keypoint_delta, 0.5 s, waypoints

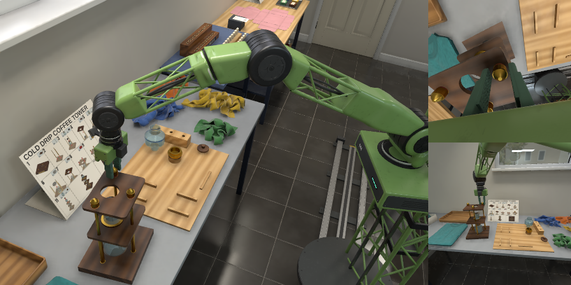R -231 868 879, 0 100 0, 36 0 93, 32. Base. Camera 1189, 7 63 78, 99 -10 0

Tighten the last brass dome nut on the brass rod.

R500500500511500530488500470
